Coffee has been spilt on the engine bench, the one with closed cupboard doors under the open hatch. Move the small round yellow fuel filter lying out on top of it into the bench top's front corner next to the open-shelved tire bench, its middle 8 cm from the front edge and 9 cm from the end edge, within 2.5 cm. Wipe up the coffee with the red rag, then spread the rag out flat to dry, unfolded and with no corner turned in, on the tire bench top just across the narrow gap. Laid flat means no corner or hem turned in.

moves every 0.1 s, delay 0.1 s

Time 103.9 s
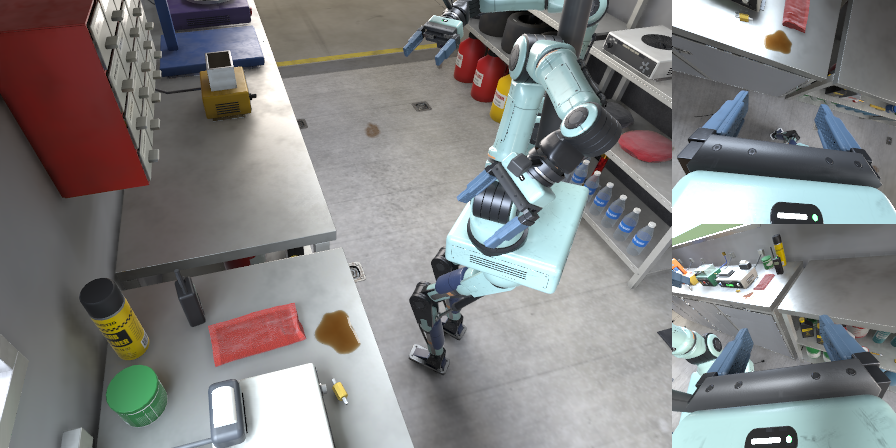C546 R559640541437536431429509570094e663611549 L565648393442581495470484594094e605607469

hold
R500496500 L499497500
R499488501e498489498 L499490501e504490500
R498478501e497479497 L498480501e506480500
R498470501500500501500e497470497 L498472501500500501500e505471500
R497471501e497467497 L497471501e501468500
R499477501e498469497 L499476500500500500500e498468501
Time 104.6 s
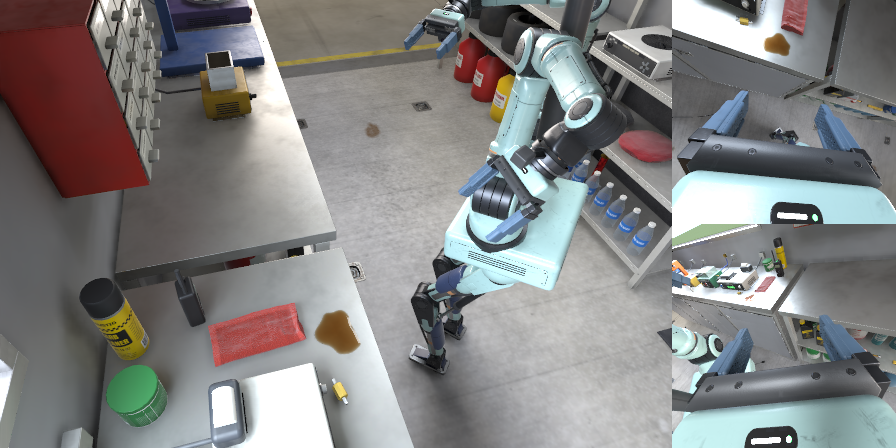C546 R559634541437535431429508570094e663607548 L565643393441581496470483594094e606603469

R502487499500500499500e499478497 L502484499e498477500
L503492499500500499500
hold
hold
hold
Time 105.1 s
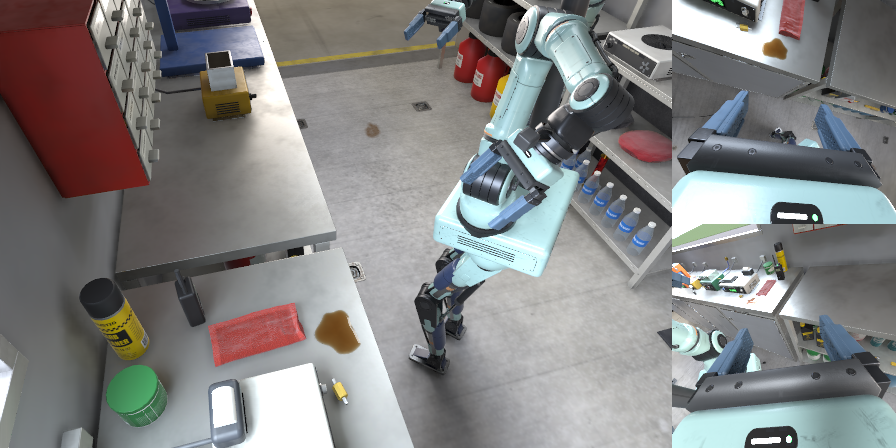C546 R559629541437536431429509570094e663598547 L564636393442581496470484594094e605595469

hold
hold
L494496495497501503500
L489492487494502507500
L482486478489503511500
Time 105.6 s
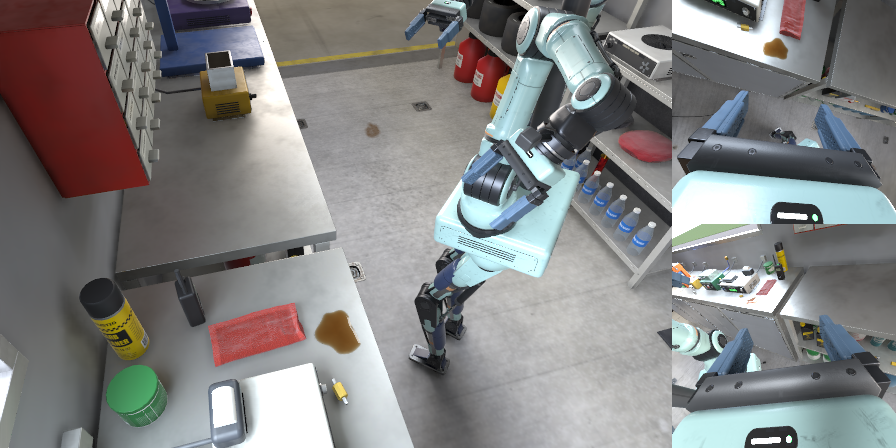C546 R559628541437536431429509570094e663598547 L564636392441580495471484594094e606595469

L476481472486504515500
L473478467484505517500
L472475465483504518500
L473473462483502519500
L473472460483501519500
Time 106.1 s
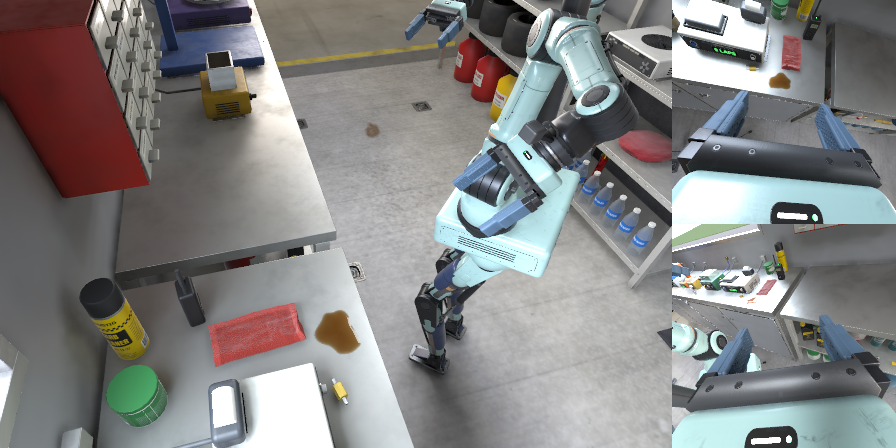C546 R559628541437536431429509570094e662598547 L556629382427567486477495597094e609595464

L474472457483499519500
L476472454483497519500
L478473449484494519500
L481476444485490519500
L483484437488487518500
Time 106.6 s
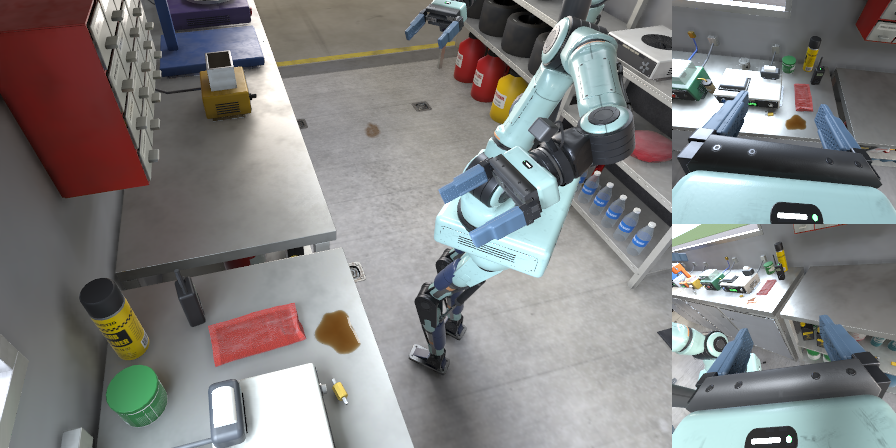C546 R559628541437536431429509570094e662598547 L545618365413541473476511596094e614595454

L484494431491484516500
L484510430495482511500
L485525432499480507500
L484541440503481501500
L483552449507483497500e467502465
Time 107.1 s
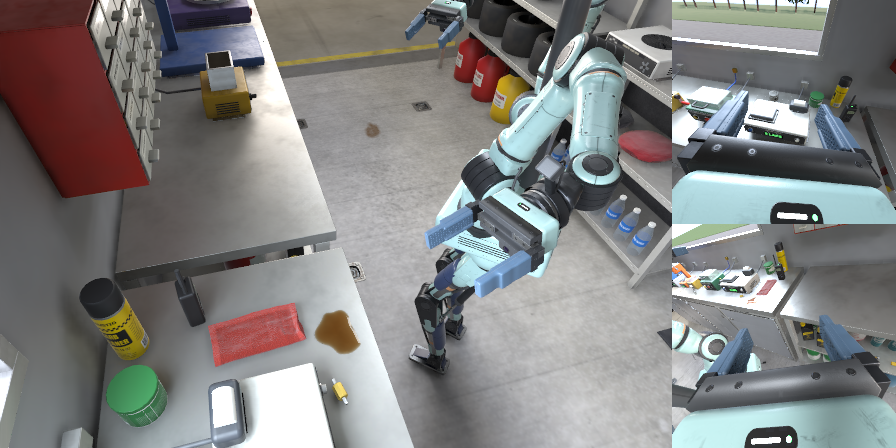C546 R559628541437536431429509570094e662598547 L538618337416520450452514587094e612597435

L481562461510486492500
L479568473512489489500
L478572485514493487500
L477574494515495486500
L476574504515498484500
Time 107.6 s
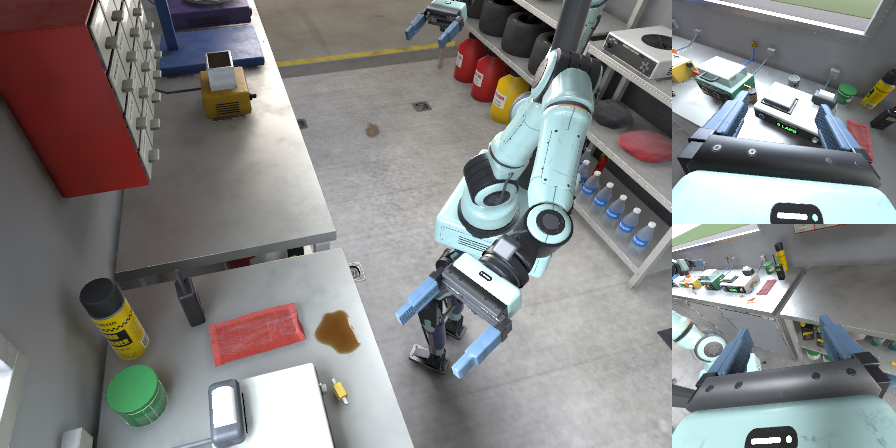C546 R560628541437536431429509570094e663599547 L531640325426534441441509580094e598597426

L475573512515501483500
L476571521515504482500e417516502
L477569528515506482500e422520504
L478566534516508482500e438520504
L479564539516509483500e450520502
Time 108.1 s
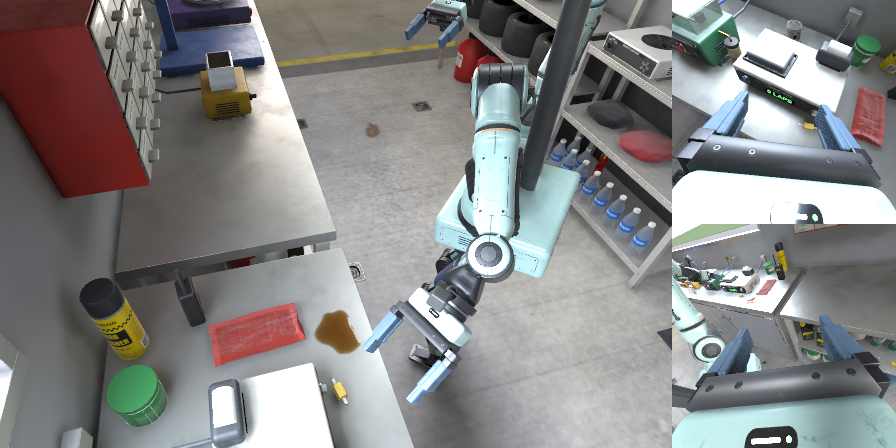C546 R559628541437536431429509570094e663598547 L521668330436560452444506583094e569601425

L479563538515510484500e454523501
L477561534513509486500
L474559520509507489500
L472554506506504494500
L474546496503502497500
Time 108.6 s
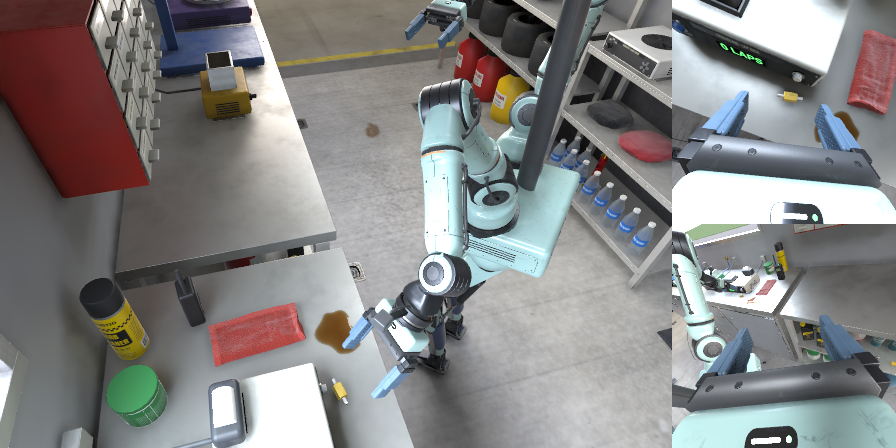C546 R559628541437536431429509570094e663598547 L512692343447580472455501589094e550611425

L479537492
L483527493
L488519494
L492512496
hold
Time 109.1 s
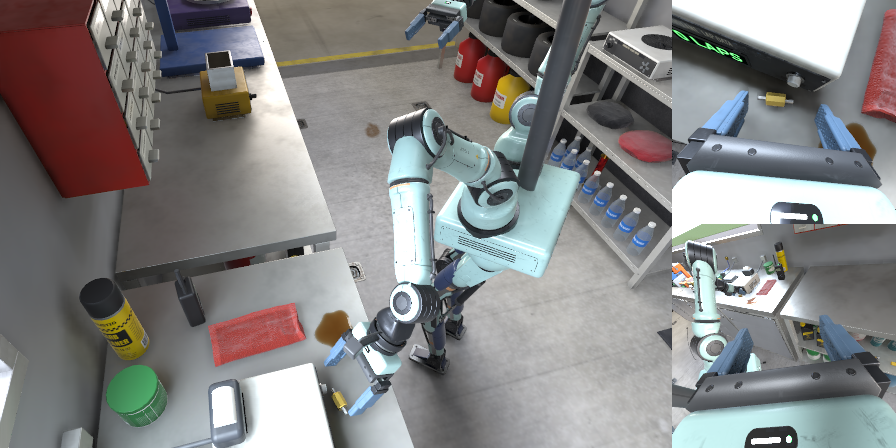C546 R559628541437536431429509570094e663598547 L504707341448582475457500590094e539622421

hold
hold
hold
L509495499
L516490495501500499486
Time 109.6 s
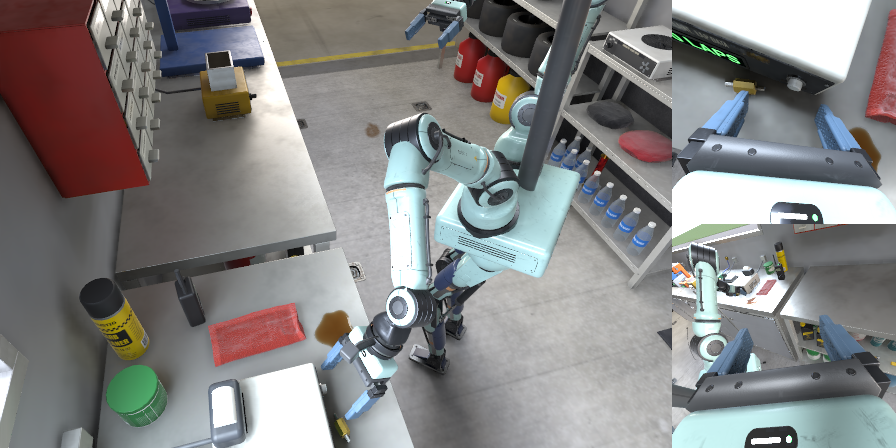C546 R559628541437536431429509570094e663598547 L503708341448582475457500590094e538624420

L520490481502501497500
L517493468503503495500
L509501462503504493500
L501508463503503494500
L495512473502502496500
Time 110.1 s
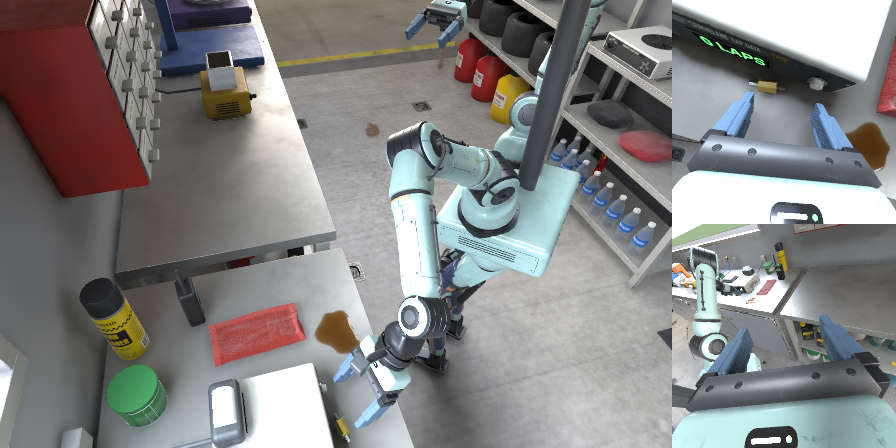C546 R560628541437536431429509570094e663598547 L508705333451584478459500591080e538627415

L491513482
L492510490
hold
hold
hold
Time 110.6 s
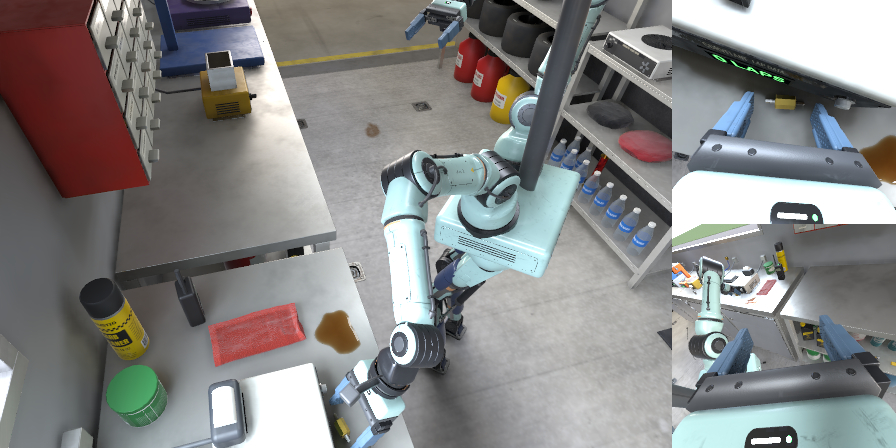C546 R559628541437536431429509570094e663598547 L506710325454587480461500592080e537637408

hold
L498503500500500500496
L496506500
L495508500500501500500
L495507499500501500496
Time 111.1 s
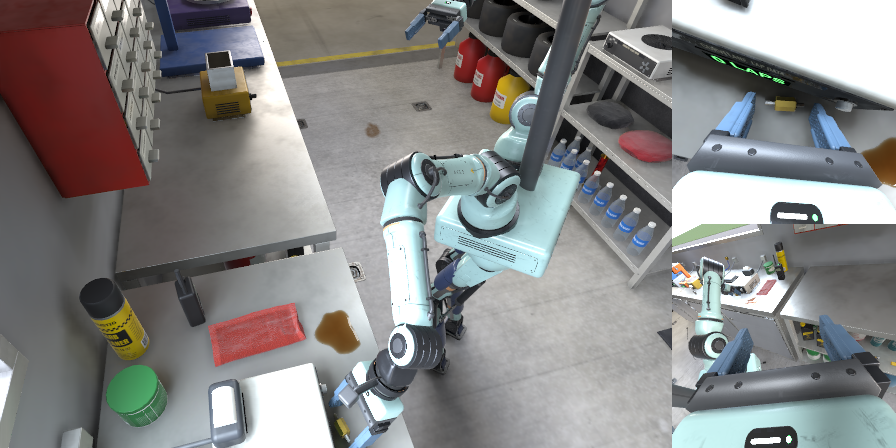C546 R559628541437536431429509570094e663598547 L505711325454587480460500592076e537637408

L497505499
Le496505501
hold
L499501500500500500496
hold
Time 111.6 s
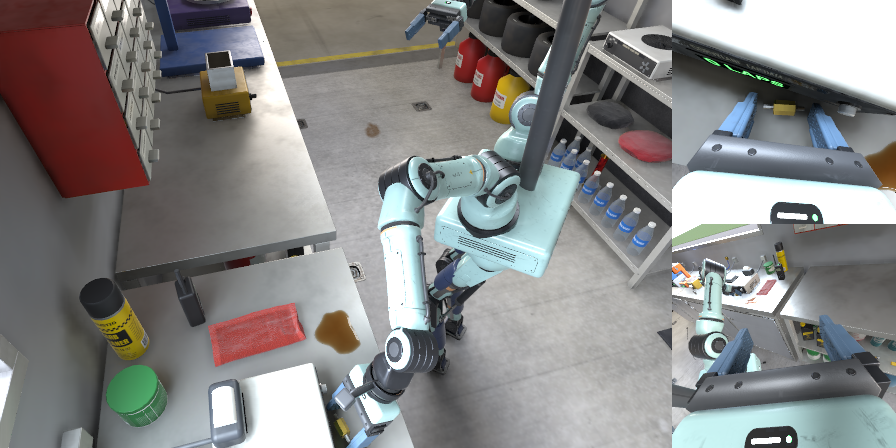C546 R560628541437536431429509570094e663598547 L504712325454587481461500592072e536639408

L499501500500500500496
hold
L500501500500500500496
hold
L500501500500500500496
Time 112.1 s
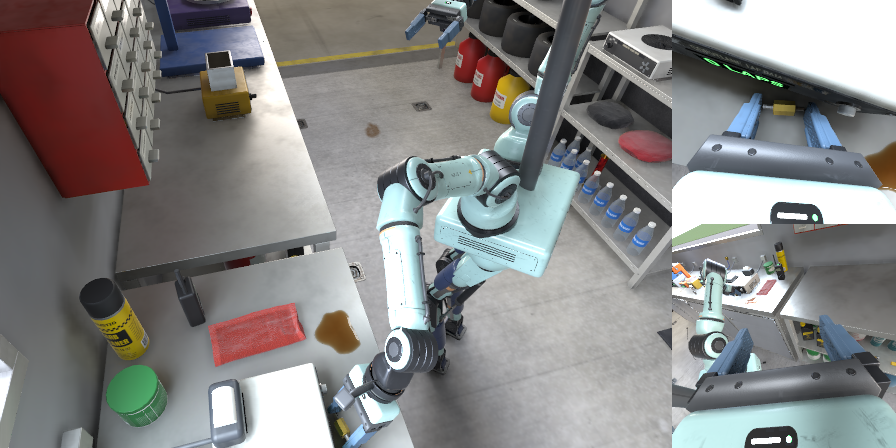C546 R560628541437536431429509570094e663598547 L504712325454587481461500592060e535639408

hold
L500501500500500500496
hold
hold
hold
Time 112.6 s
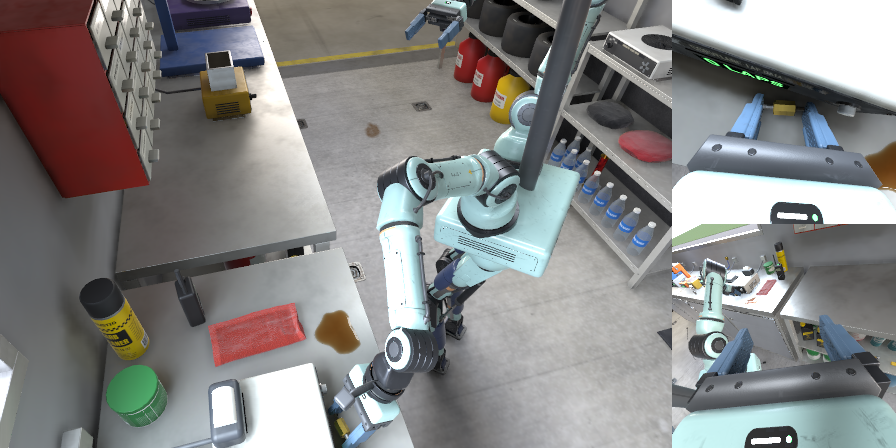C546 R559628541437536431429509570094e663598547 L504712325454586481461500592055e535639408

L506490505500500499496
L512478511
L515465524499500500500
L515460538
L505469553500500501500
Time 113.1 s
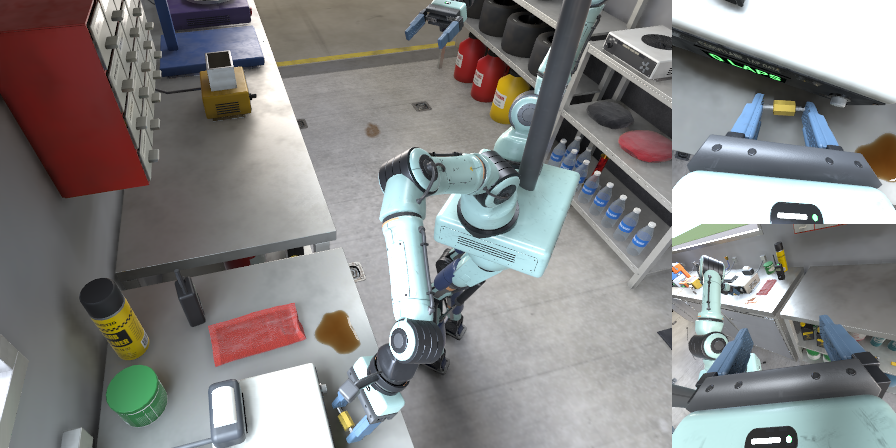C546 R559628541437536431429509570094e663598547 L507707328454587480461500592055e536634411

L495481564500500501500
L487492571e523452549
L484498573500500501500e530455544
L484500567e537460532
L486500559500499501500
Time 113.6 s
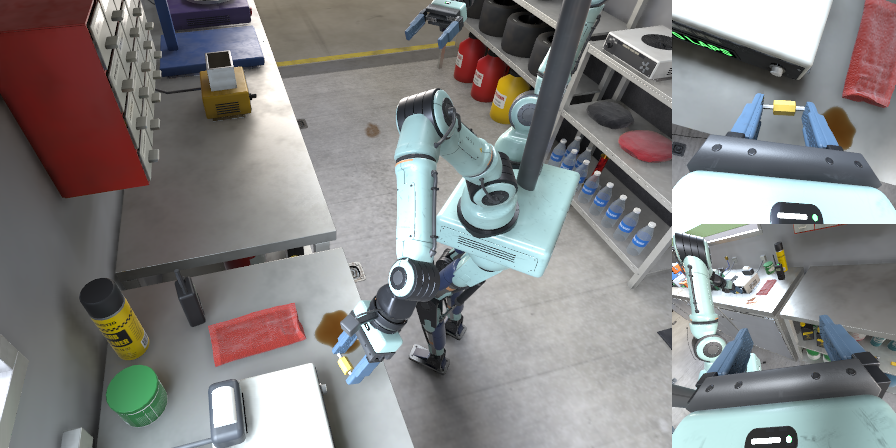C546 R559628541437536431429509570094e663598547 L505699354453586479461501592055e548610431

L486500553
L486501551e522482521
L486501551e506490532
L485500553500500501500e495495543
L484498559
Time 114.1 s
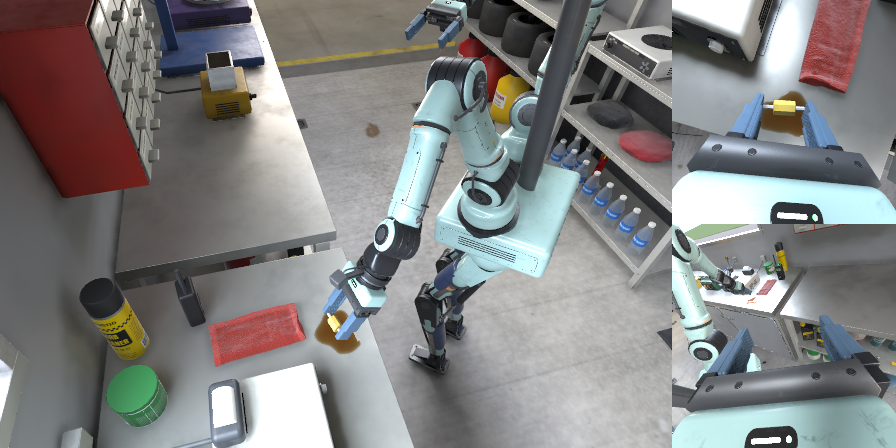C546 R559628541437536431429509570094e663598547 L501699373452585478460501592055e556603438

L482498565499500502500
L482502568
L482508566500500502500
L486521556
L490531544500500501500e496503507
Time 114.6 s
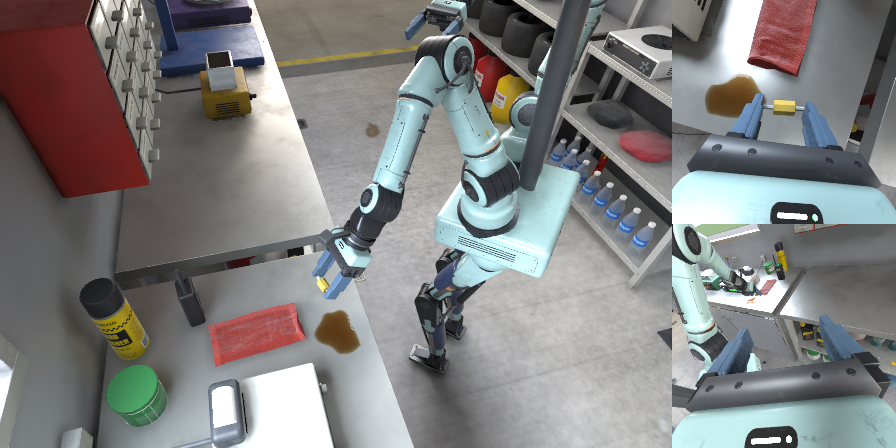C546 R559628541437536431429509570094e663598547 L494700400451584478460501591055e555602461

L495535529
L499532517
L500522508
hold
hold
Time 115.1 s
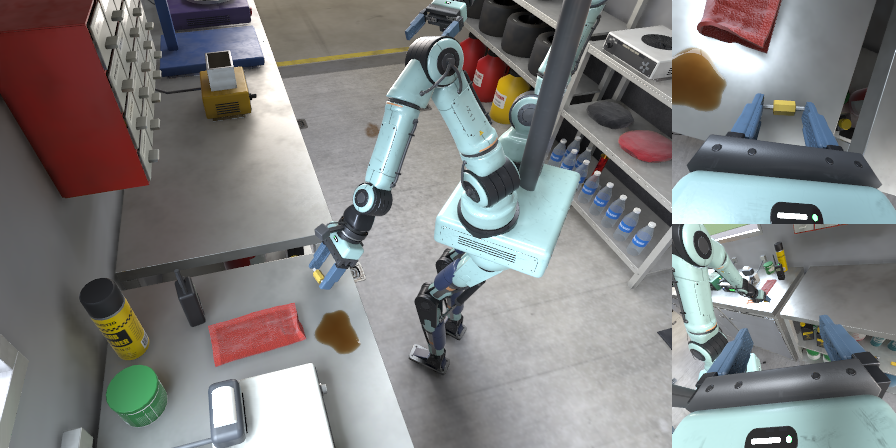C546 R559628541437536431429509570094e663598547 L492711409450584478460500591055e550605463

hold
hold
hold
L500500500500500500522
hold
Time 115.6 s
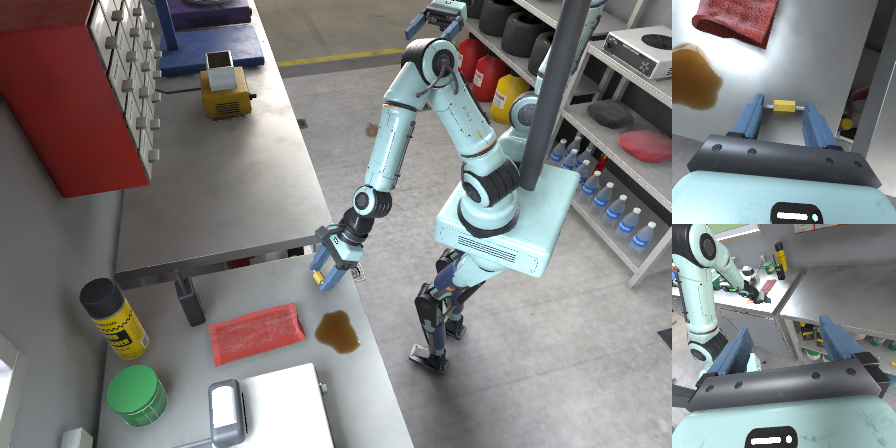C546 R559628541437536431429509570094e663598547 L492712409450584478459500591055e549606463

hold
hold
L500493501
L501481501
L499470496500500500460
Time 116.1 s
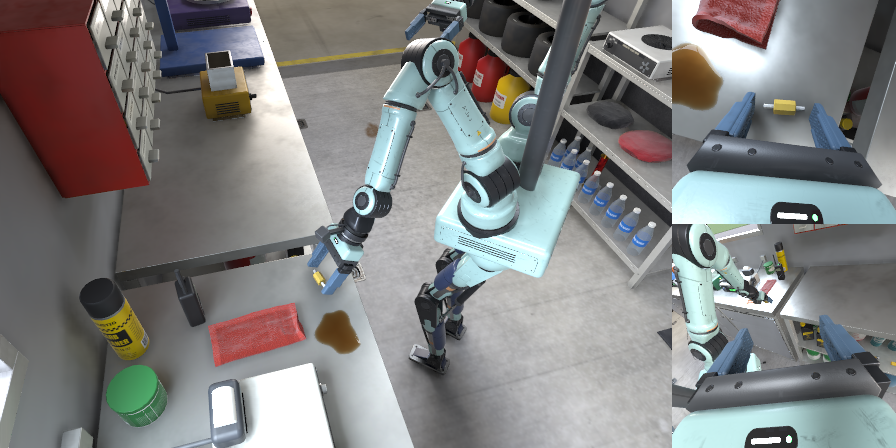C546 R559628541437536431429509570094e663598547 L492712409450584478459500591077e549606463

L494464484500500501500
L486468468500499501500
L477478452499498501500
L471488443499498501500
L468494438499498501500
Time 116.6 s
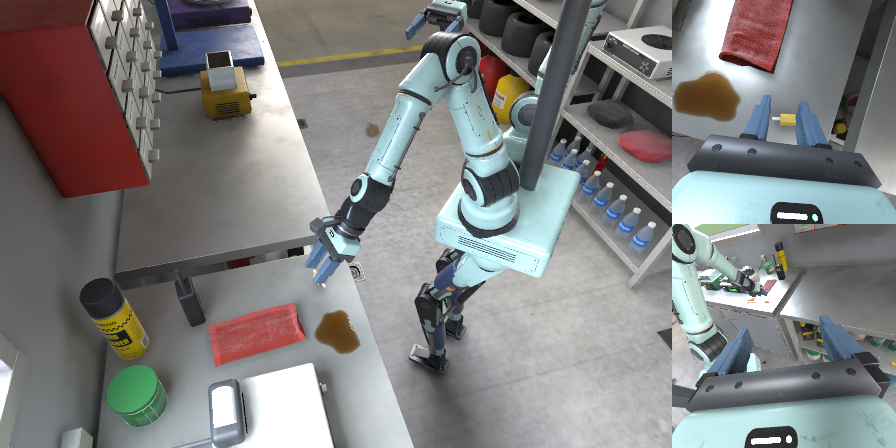C546 R560628541437536431429509570094e662598547 L488700402450583477459500591037e556601457

L470496442499498502500
L475498452
L482499468
L490500482
hold
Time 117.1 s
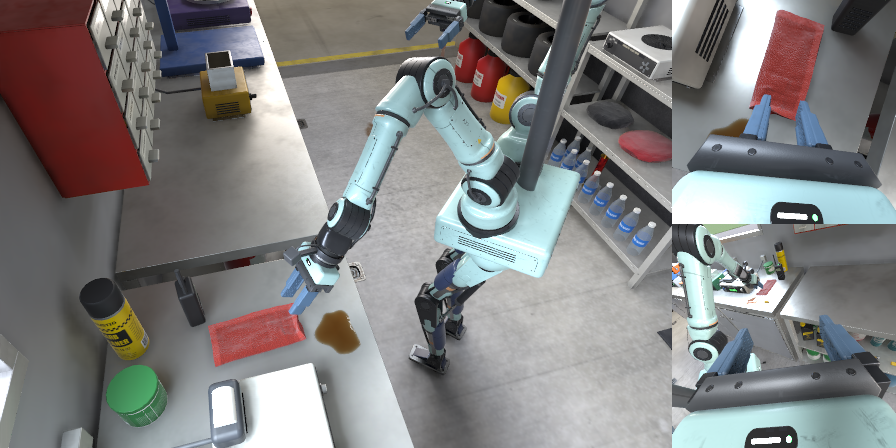C546 R559628541437536431429509570094e663598547 L477699382449582475457500590037e544609447

hold
hold
hold
L493507498
L486515496500499501500
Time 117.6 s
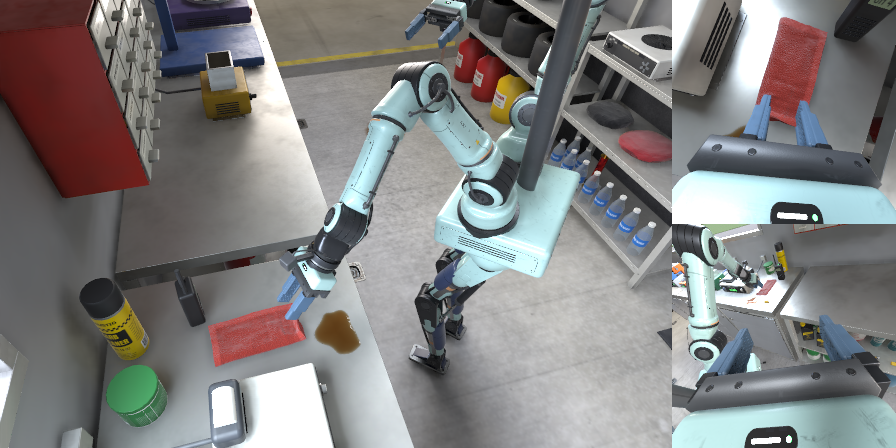C546 R559628541437536431429509570094e663598547 L476699380449582475457500590037e543610446

L480525493
L478530492
L482529493
L488524495500499500500
L494515497
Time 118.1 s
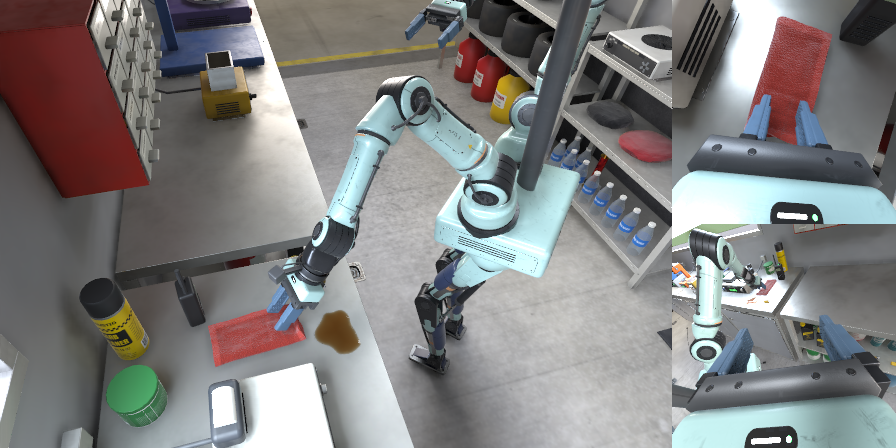C546 R559628541437536431429509570094e663598547 L469708377448582475456500590037e534619444

hold
hold
hold
hold
L500501500500500500490
